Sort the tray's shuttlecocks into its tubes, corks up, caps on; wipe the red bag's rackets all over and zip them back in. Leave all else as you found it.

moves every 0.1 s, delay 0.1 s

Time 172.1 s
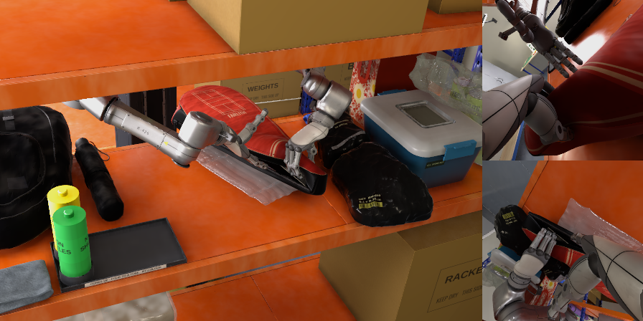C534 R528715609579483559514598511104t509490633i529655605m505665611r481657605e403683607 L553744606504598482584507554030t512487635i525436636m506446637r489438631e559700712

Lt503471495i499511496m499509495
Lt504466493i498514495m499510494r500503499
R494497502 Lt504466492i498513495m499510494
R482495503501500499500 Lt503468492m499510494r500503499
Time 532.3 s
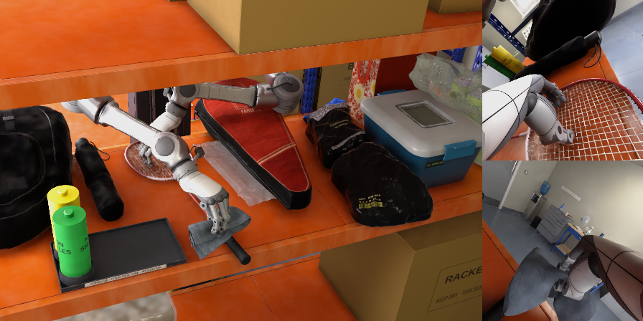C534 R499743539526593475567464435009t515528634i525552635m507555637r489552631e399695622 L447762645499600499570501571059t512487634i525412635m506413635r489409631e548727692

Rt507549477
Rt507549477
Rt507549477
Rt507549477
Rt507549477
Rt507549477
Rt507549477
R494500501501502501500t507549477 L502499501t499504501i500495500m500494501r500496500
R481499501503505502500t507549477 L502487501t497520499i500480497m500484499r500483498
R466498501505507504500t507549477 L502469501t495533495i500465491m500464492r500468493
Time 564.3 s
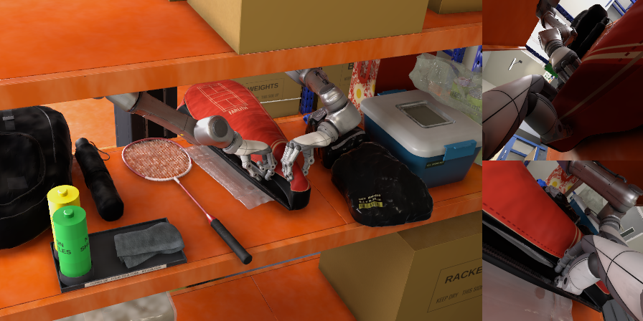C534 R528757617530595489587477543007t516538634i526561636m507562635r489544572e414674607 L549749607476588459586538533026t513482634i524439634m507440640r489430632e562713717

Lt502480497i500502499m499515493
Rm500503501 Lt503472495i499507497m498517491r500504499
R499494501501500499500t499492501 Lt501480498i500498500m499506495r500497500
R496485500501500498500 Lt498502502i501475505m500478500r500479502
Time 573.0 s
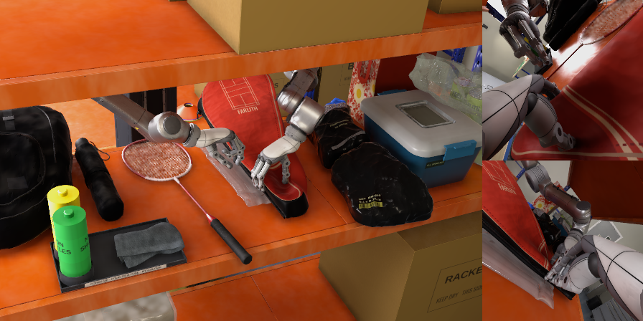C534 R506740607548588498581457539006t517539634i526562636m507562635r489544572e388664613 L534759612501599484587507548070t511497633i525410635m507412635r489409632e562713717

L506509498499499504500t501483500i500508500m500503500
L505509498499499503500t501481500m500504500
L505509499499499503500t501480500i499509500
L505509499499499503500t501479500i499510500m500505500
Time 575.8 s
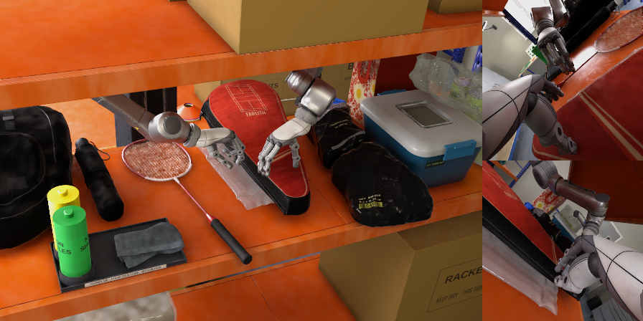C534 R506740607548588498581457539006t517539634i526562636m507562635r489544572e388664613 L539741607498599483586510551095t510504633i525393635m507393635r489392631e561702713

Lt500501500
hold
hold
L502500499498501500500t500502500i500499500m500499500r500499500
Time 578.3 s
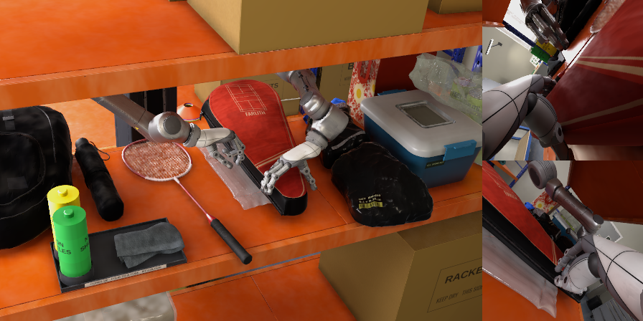C534 R506740607548588498581457539006t517539634i526562636m507562635r489544572e388664613 L547755597497595468589517541104t507529625i525370623m507370623r488369620e550705705

Lt501489504i500510507m500509507r500511507
Lt501489505i500511507m500511507r500511507
Lt501489506i500512507m500511507r500511506
Lt500500501i500501500m500511505r500511504
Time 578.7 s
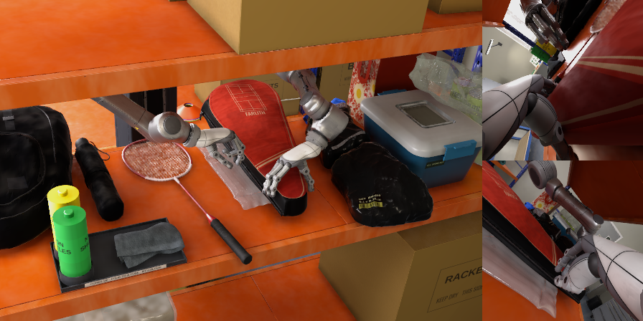C534 R506740607548588498581457539006t517539634i526562636m507562635r489544572e388664613 L546755597497595468589517541104t508519629i525379630m507381632r489382629e550705705

Lt499510495m500511502r500511501
Lt499512494m500511501r500511500
Lm500511500r500500501
Lm500511500
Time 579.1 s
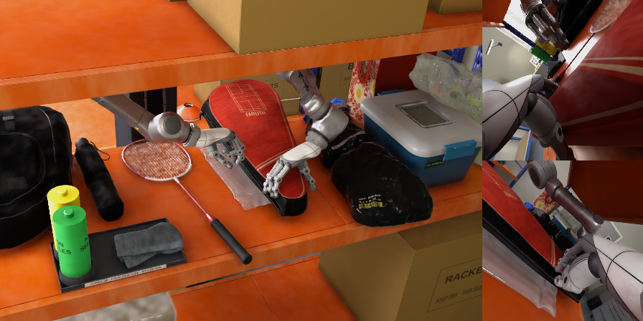C534 R506740607548588498581457539006t517539634i526562636m507562635r489544572e388664613 L546755597497595468589517541104t507528625i525378629m507394635r488392631e550705705

Lm500512500
Lt500493503i499505502m500502500r501500500
Lt499475509i499515505m500506500r500502500
Lt499458510i499524506m500511499r500505501
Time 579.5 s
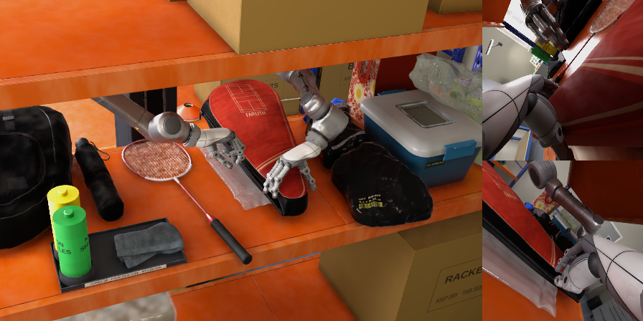C534 R506740607548588498581457539006t517539634i526562636m507562635r489544572e388664613 L546755597497595468589517541104t507525626i525381630m507397635r489389632e550705705

Lt499455507i499524504m500515499r500506501
L499499503500500500500t501453500i499529505m500523497r500505501
Lt500461497i499524502m500521497r500504500
Lt501462495i499526498m499525496r500503500
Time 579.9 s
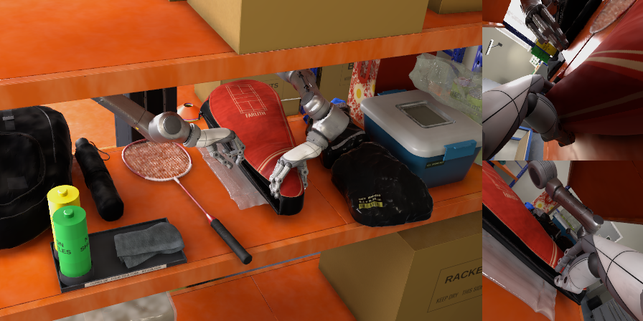C534 R506740607548588498581457539006t517539634i526562636m507562635r489544572e388664613 L547755597496595468590517541061t512486635i524408637m507409635r489395633e549705705

Lt501468493i499521495m499524496r500503500
L499498503t503462485i499529491m499535493r500503500
Lt503463484i499527491m499534493r500503500
Lt503467485i499523492m498532493r500503500
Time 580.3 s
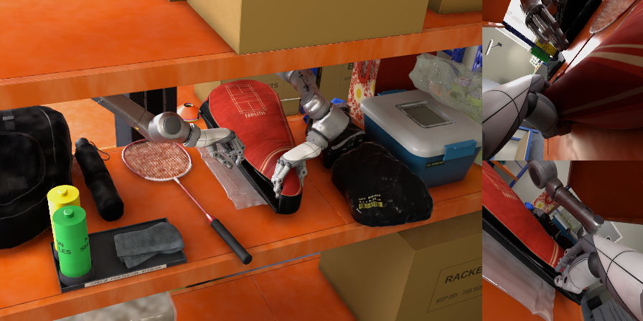C534 R506740607548588498581457539006t517539634i526562636m507562635r489544572e388664613 L547755597496595468590517541028t515469633i524427634m508424636r489398633e549705704

Lt503467486i498522493m498530491r500504499
Lt503466486i498521493m498530490
L499498503t504464485i498521493m499531489r500504499
Lt504463485i499522492m500532488r500506500
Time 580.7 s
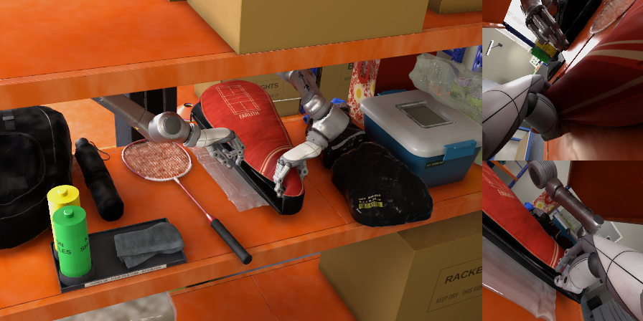C534 R506740607548588498581457539006t517539634i526562636m507562635r489544572e388664613 L547755597496595468590517541023t515470632i523432634m503429639r489403632e549705704

Lt504462483i499522491m503531487r500507500
Lt504461483i499522491m503531486r500507500
L499499503t504461483i498523491m501531486r500507499
Lt504462484r500507499
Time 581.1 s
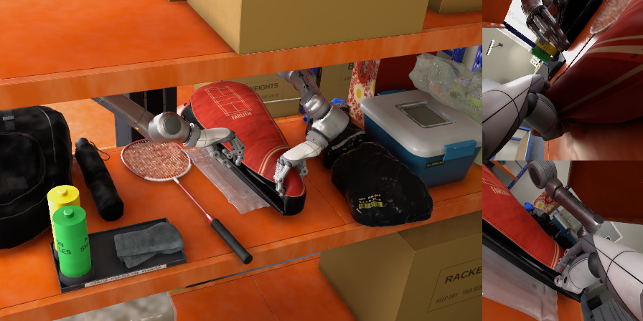C534 R506740607548588498581457539006t517539634i526562636m507562635r489544572e388664613 L546755597496595468589518541020t516469632i525434634m508430641r489411632e550705705

Lt504463484i497522491m497532485r500506499
Lt504466487i496520492m497531486r500505500
L499498503t503470490i497517494m497529488
Lt502473492i498515495m498527488r500504500
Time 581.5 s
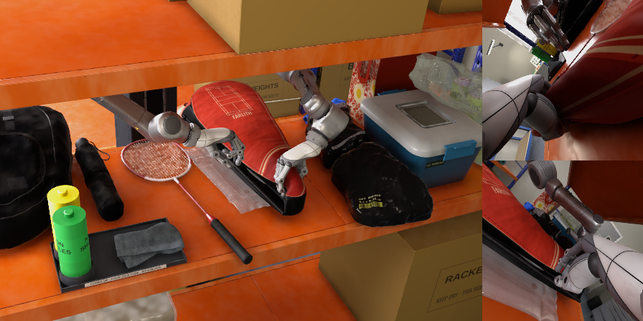C534 R506740607548588498581457539006t517539634i526562636m507562635r489544572e388664613 L546755597496595468589518541020t515470633i524435635m507432642r489417631e550705705

Lt502476493i499513495m498525488
Lt502480495i498511497m497523490
Lt501483497i498508498m497521491
L499498504t501483497m498521491r500502500
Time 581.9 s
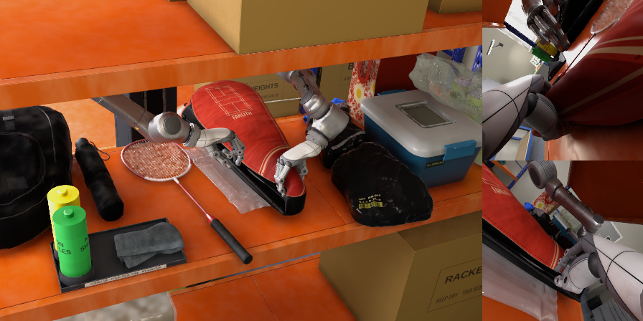C534 R506740607548588498581457539006t517539634i526562636m507562635r489544572e388664613 L546754597496595468589518541024t515474634i525435635m508433642r489418631e550705705

Lt502482496i499508497
Lt502482496
Lt502481496
Lt502476494i499510496m498522490
Lt503470492i498514495m498524489r499503499
Lt503468491i498515495r499504499
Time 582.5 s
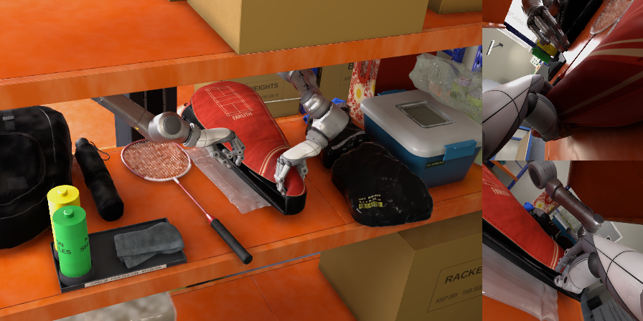C534 R506740607548588498581457539006t517539634i526562636m507562635r489544572e388664613 L546754597496595468589518541026t514477634i525435635m508434642r489418631e550705705

Lt504467490i498515494m498524488
Lt504467491m496524489
Lt503469491i498513495m494523489r500503500
Lt503470492m494522490
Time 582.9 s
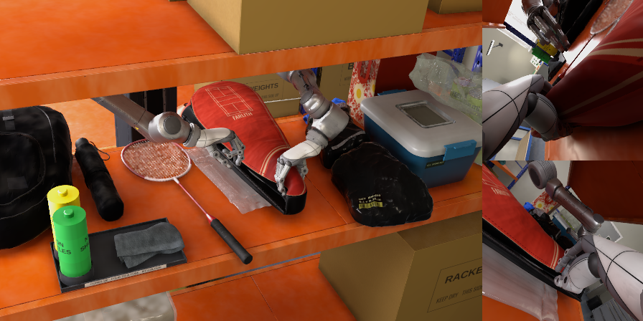C534 R506740607548588498581457539006t517539634i526562636m507562635r489544572e388664613 L546754597496595468589518541025t514476634i524436635m508435641r488419631e550705705

Lt503471492i499511496r500503500
L499499502t503471492
Lt503471492r500503500
Lt503471492
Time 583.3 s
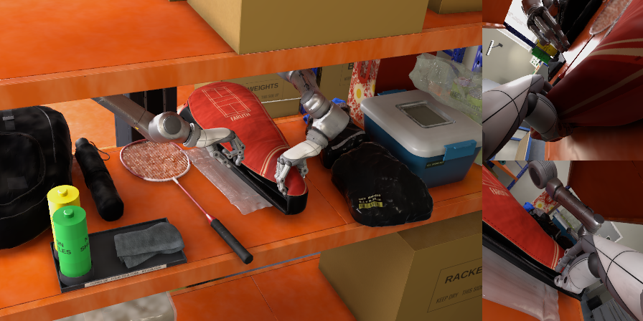C534 R506740607548588498581457539006t517539634i526562636m507562635r489544572e388664613 L546754597496595468590518541025t514477634i524436635m504435641r488421631e550705705

Lt503472493
Lt503475494i499508497m502517492
L500499503499499501500t501487497i500497499m502501496r500498500
L500498503498499503500t500501500i501485501m502486496r500495500
L500497503498500505500t499506500i501482501m499483495r500494500
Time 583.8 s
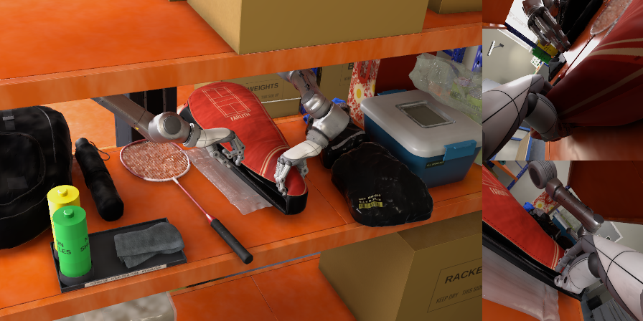C534 R506740607548588498581457539006t517539634i526562636m507562635r489544572e388664613 L547754597495594467589519541032t514479634i525430635m507430641r489419632e550705705

L500496503497500506500i500487499m499487494
L499496504496499507500i499494498m499492495
L500496504496499507500t502490500i499499499r500505499
L501495504496500508500t502483499i499506500m500504500r500501499
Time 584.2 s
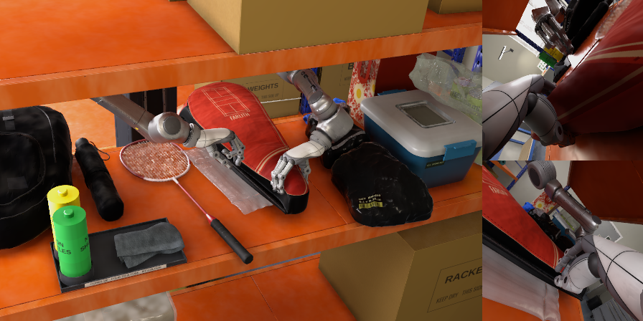C534 R506740607548588498581457539006t517539634i526562636m507562635r489544572e388664613 L546753597487592463587529540065t511493634i525410635m506412634r489409632e550706705

L499495504496500508500t503467495i499517499m500511500r500503499
L498496504496500507500t505451488i498526496m500515499r500506499
L499496505497500506500t505450485i498526495m500515497
L499496505497500505500t504463488m500513498
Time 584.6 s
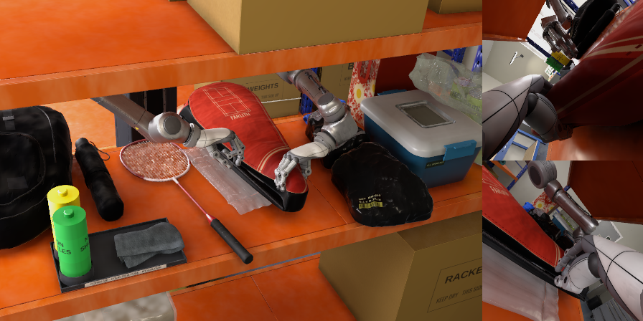C534 R506740607548588498581457539006t517539634i526562636m507562635r489544572e388664613 L547752597478589459584539538035t515473632i524423634m506420634r489409631e549705704

Lt501479493i500513497m500511498r499505500
Lt500489498i500509499m500509499r499503500
Lt499496500i500505500m500506500
Lt499498501i500504500
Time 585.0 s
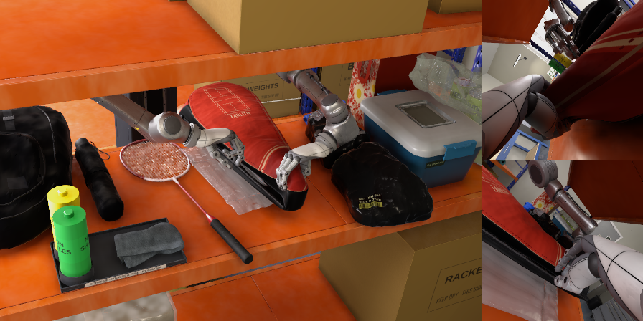C534 R506740607548588498581457539006t517539634i526562636m507562635r489544572e388664613 L547752597475587458583541537027t516468632i524425635m507424635r489411631e548704703

Lt500496500i500503500r499501500
Lt500493499i500503499m500506499
Lt501491499i500503500m500505499r500501500
Lt501491499i500503500r500501500
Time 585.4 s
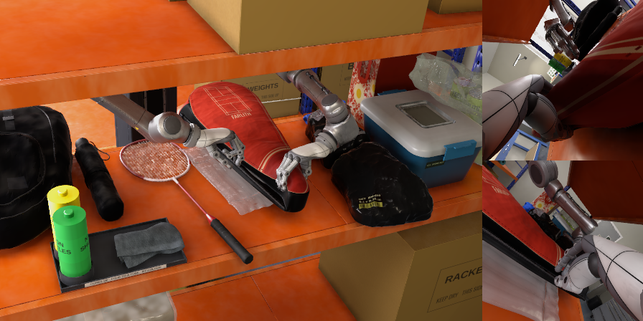C534 R506740607548588498581457539006t517539634i526562636m507562635r489544572e388664613 L547752597475588459583541538043t513482635i524423635m507422636r489410632e548704703

Li500503500r500500499
Lt502489499
Li500503499r499500500
Lt502488499
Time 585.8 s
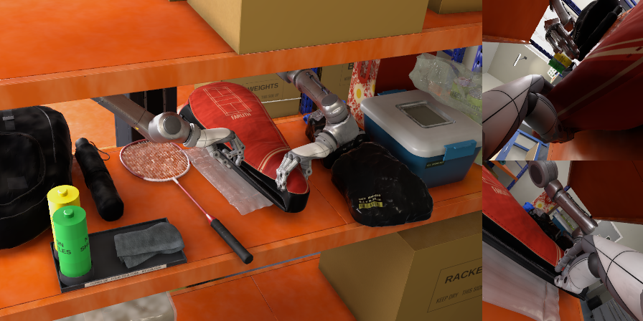C534 R506740607548588498581457539006t517539634i526562636m507562635r489544572e388664613 L547752597475588458583541538048t513486635i524421636m507421637r489408631e548704703

L498498505500500499500t501493500i501498500m500500499r499497500
L497498505502500496500t498510500i501481500m500482499r500486499
L496499505503500494500t496524496i500465496m500465496r500476496e505500503
L497500504503500493500t496525494i500467494m499471496r500477495
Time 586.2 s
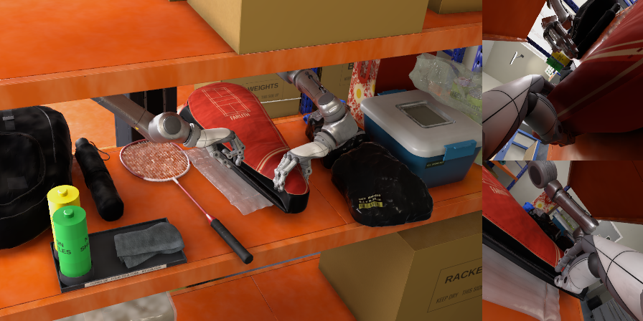C534 R506740607548588498581457539006t517539634i526562636m507562635r489544572e388664613 L547752597479590461585537539073t511496635i525406636m508408637r489398631e549705704

L497500504503500492500t497521493i500476493m499474493r500485496
L497501504504500492500t498514494i500487495m499488496
L498501503504500492500t500504498i500497499m500495498
L498500502503500493500t500498501i500503501m500501500
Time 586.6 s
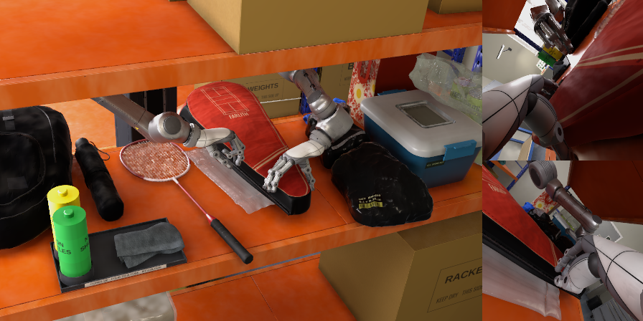C534 R506740607548588498581457539006t517539634i526562636m507562635r489544572e388664613 L547753597490593465588524541104t507522627i525374628m506377630r489379626e551705706

L498500503502500495500i500505501
Lt500498501i500503501
hold
L499498503t500499500
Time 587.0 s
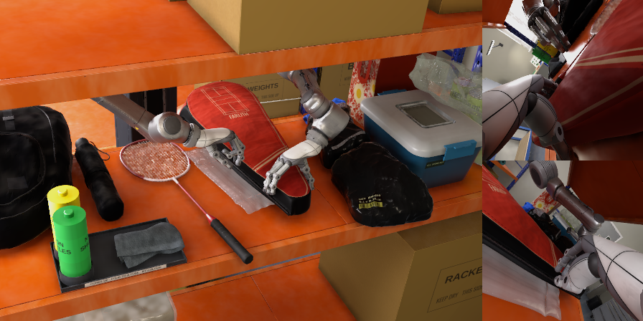C534 R506740607548588498581457539006t517539634i526562636m507562635r489544572e388664613 L546754597496595468589518541104t508519628i525379630m506379631r489379626e551704705

hold
Li500501500
L499494503
L499488503i500501500
L499483503
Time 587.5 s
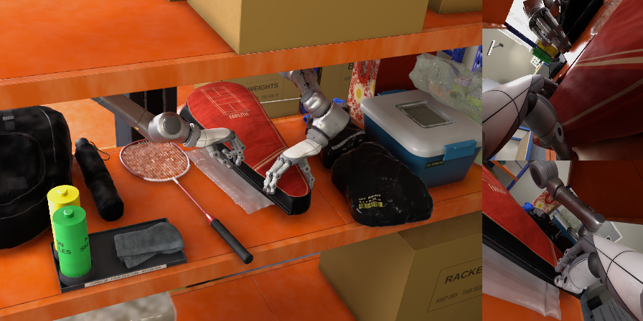C534 R506740607548588498581457539006t517539634i526562636m507562635r489544572e388664613 L546752597496595468589518541104t508518628i525379630m506379631r489379626e551703705

L499481504
L499481504501499500500
L498482504502498500500
L496483505505496500500
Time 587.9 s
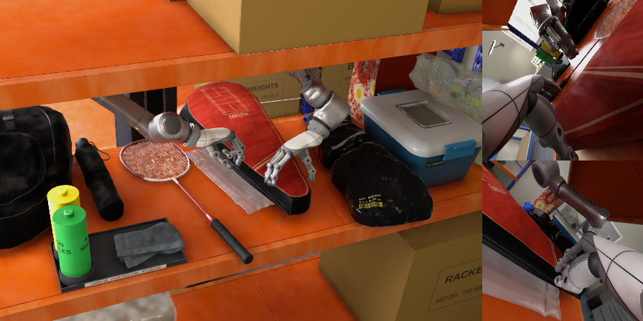C534 R506740607548588498581457539006t517539634i526562636m507562635r489544572e388664613 L546745597496595469589517542104t508518628i525380630m506379631r489379626e553701706

L495484507508493500500
L495486508509492501500
L495489507508492501500
L496493505505494501500
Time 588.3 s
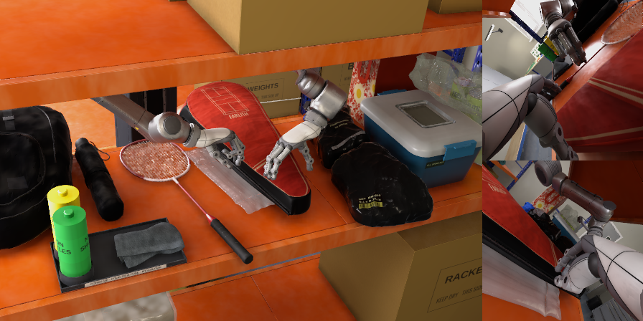C534 R506740607548588498581457539006t517539634i526562636m507562635r489544572e388664613 L545740600499598479584512552104t508518628i525380630m506379631r489379626e555697707

hold
L499499503501500500500
L500499503
hold
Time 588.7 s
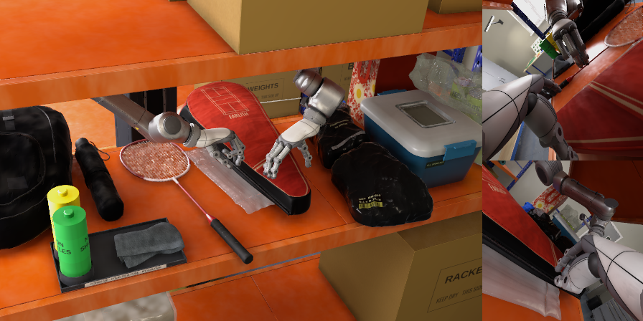C534 R506740607548588498581457539006t517539634i526562636m507562635r489544572e388664613 L544739600499599483582510556104t508518628i525380630m506379631r489379626e555696707

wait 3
L499498503
hold
hold
R499499501 L499499503i500499499
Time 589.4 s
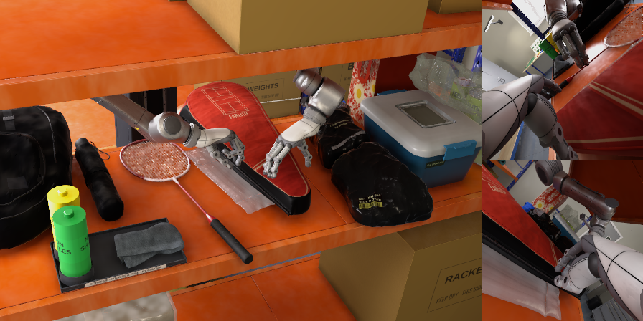C534 R506740607548588498581457539006t517539634i526562636m507562635r489544572e388664613 L544738600499599483583510555104t508518628i525380630m506379631r489379626e555696707

R495499498 L494500506t500496503i500502502m500504503r500503502
R491499495 L489501509t501493504i500506504m500508504r500506504e508503507
R488499493 L487502511t501490505i500509505m500510504r500509504e509506508
R488498493 L487502511500501499500t501494502i500506503m500506502r500505503e506506506
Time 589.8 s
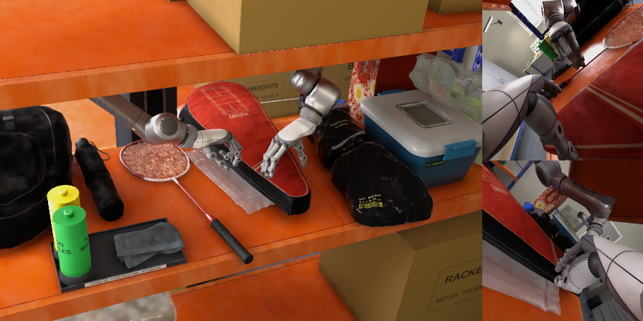C534 R503740605548588498581457539006t517539634i526562636m507562635r489544572e387663614 L541739602500599483583510556104t508514631i525383633m506384634r489383629e558697709

R488499493 L487502510t500496502i500505502m500504501r500504501
R490499494 L486503510t500498500i500503501m500502500r500503501
R494499497 L489508509t500498500i500501500r500503500
L492511507t500482503i500510502m500506500
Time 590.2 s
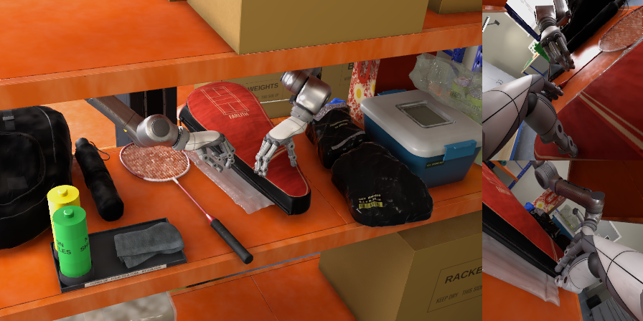C534 R498740602548588498581457539006t517539634i526562636m507562635r489544572e384662615 L536741606501599483583509555102t509508633i525390635m506390635r489389631e562700713

L495516505501500500500t500499500i500501500m500501500
L498521503t500502500
L499523501t499507498
L500525502t499504499
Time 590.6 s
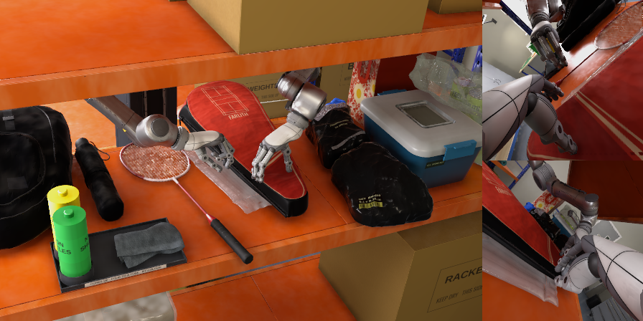C534 R498740602548588498581457539006t517539634i526562636m507562635r489544572e384661615 L534747607501599484583508555099t509507634i525392636m506392635r489390631e562704714

L501526502
L502527502t500498501
L501527502t501495502
R501500501 L501527503t501492503
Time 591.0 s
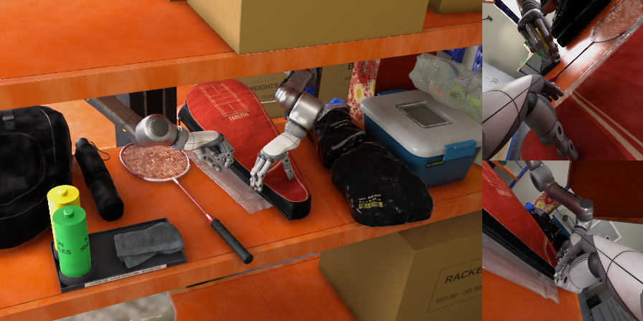C534 R498740602548588498581457539006t517539634i526562636m507562635r489544572e384662615 L534755607503599484584506555104t508516631i525391635m506391635r489390631e560708713

L502521503t502488504
L502516503t502485504
Lt502483505
Lt503482505
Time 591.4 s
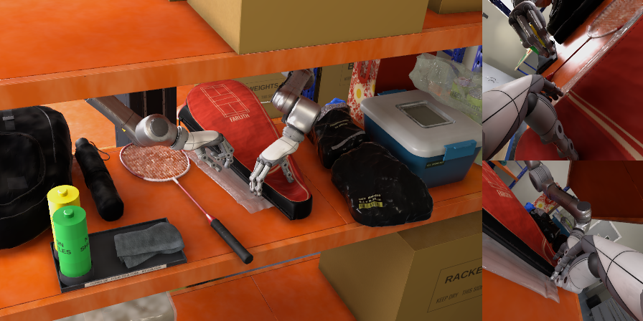C534 R498740602548588498581457539006t517539634i526562636m507562635r489544572e384662615 L534758607506599485584503555104t508516631i525391635m506391635r489390631e559709713

Lt503480505
Lt503479505
Lt503478504
R502500499 Lt503478504
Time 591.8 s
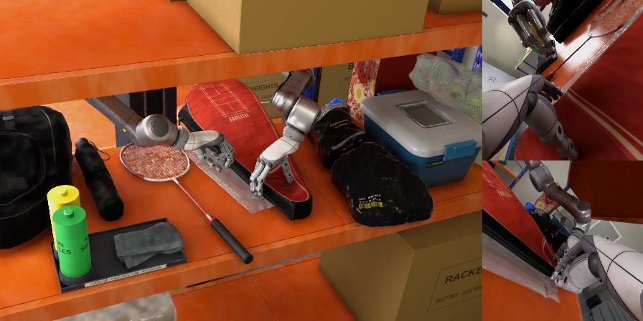C534 R498740602548588498581457539006t517539634i526562636m507562635r489544572e384662615 L535758607506599485583503555104t508513632i525391635m506391635r489390631e559709713

Lt503479504
R501500500 Lt503481503
hold
Lt502485503
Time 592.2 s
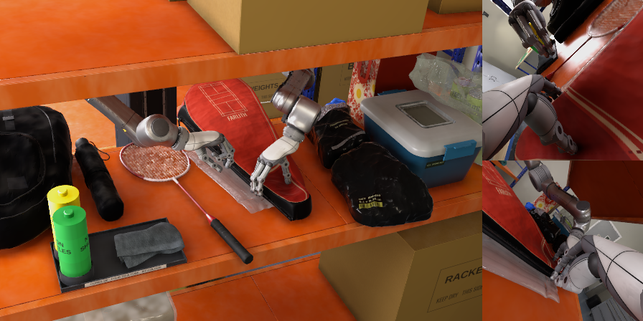C534 R498740602548588498581457539006t517539634i526562636m507562635r489544572e385662615 L535758607506599485583503556097t510505634i525391635m506391635r489390631e559709713

hold
Lt502488502
Lt502489502
L500514501t501496500i500504500m500504500r500504500
L499515500i500507500m500508500r500508500
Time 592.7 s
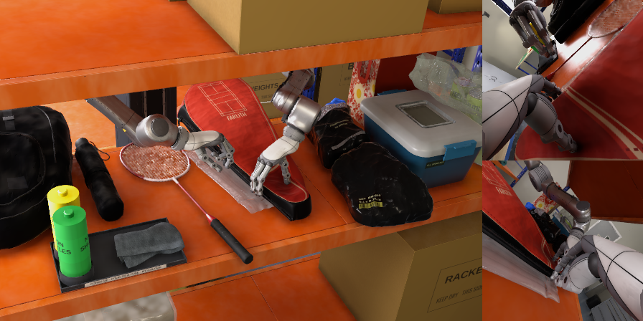C534 R498740602548588498581457539006t517539634i526562636m507562635r489544572e385662615 L535758607505599485583504556095t510503635i525391635m506391635r489390631e559710713

L499515500t501493499i500510500m500510500r500510500
L499514500t502488500i500510500m500511500r500510500
L499514500t502485501i500510500m500511500r500510500
L498513499t502486501i500510500m500511500r500511500
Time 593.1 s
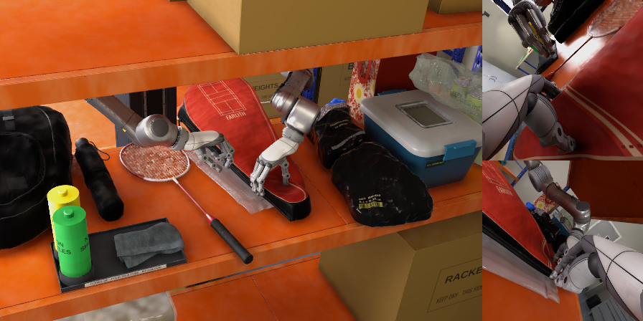C534 R498740602548588498581457539006t517539634i526562636m507562635r489544572e385662615 L534759607505599485583504556080t510499633i525403635m506404635r489402631e559710713

Lt500499500i501500500m500511500r500511500
L499508500t501489501i500504500m500501500r500506500
L499508501t501488501i500504500r500501500
L499509500t501487501m500499500r500501500e497504500
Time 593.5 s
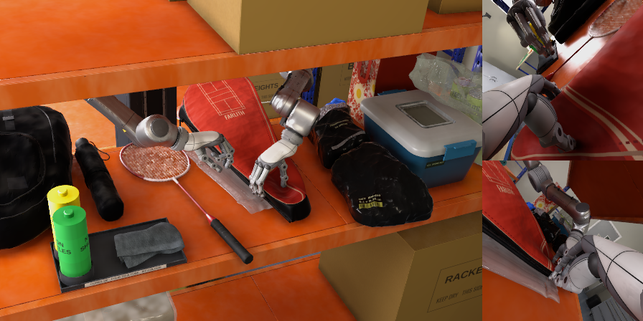C534 R498740602548588498581457539006t517539634i526562636m507562635r489544572e384662615 L533760606504599485583505556075t510500633i525406635m506411635r489409631e558711712

L499509500t501487501
L499508500t501486501m500501500r500501500
Lt501484501i500504501
Lt501483500i500505500m500502499
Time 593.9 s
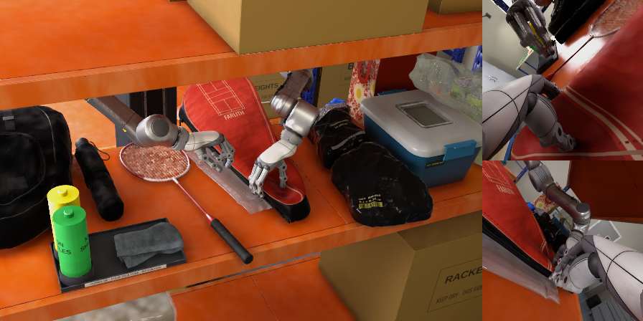C534 R498740602548588498581457539006t517539634i526562636m507562635r489544572e384662615 L532760606504599485583505556074t510499633i525408635m506410635r489408631e558710712

Lt501482500i500506500r500502500
Lt501482500m500502500
L501508503t501488500i500503500m500501500r500501500
Lt501488500
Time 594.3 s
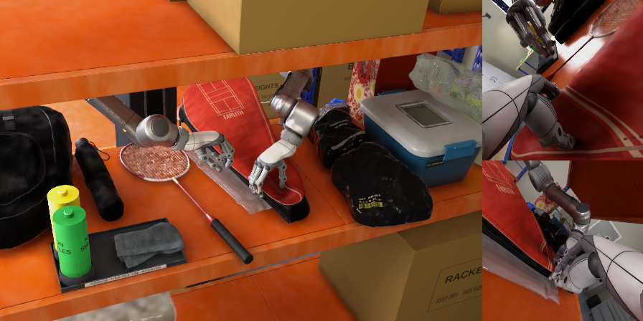C534 R498740602548588498581457539006t517539634i526562636m507562635r489544572e384662615 L532760606504599485583505555070t511497633i525409635m506411635r489408631e558710712

L502509503t501488500
L502509504t501489500r500501500
L502509504t501489500
L502509504t501489500m500502500r500501500
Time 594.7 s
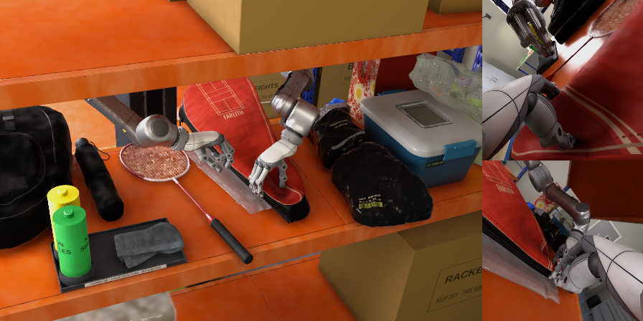C534 R498740602548588498581457539006t517539634i526562636m507562635r489544572e384662615 L533760606504599484583506555070t511495633i525407635m506410635r489407631e558710712

L503509504t501490500i500505500
L504509505t501490500r500501500
L504509506t501490501m500503500
L504509505t501490501r500501500
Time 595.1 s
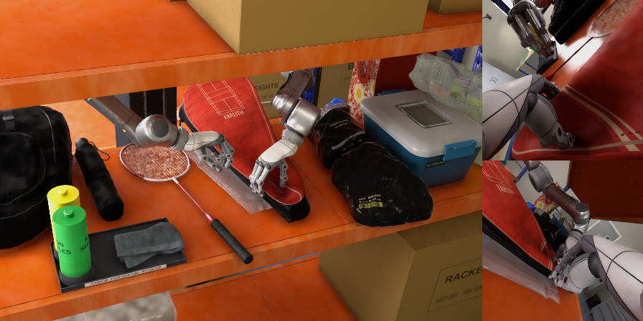C534 R498740602548588498581457539006t517539634i526562636m507562635r489544572e384662615 L533760607503599484583506555070t511494633i525406635m506409635r489406631e559710713

L504509504499500503500t501490501
L503509504t501489501
Lt501489501
Lt501489500
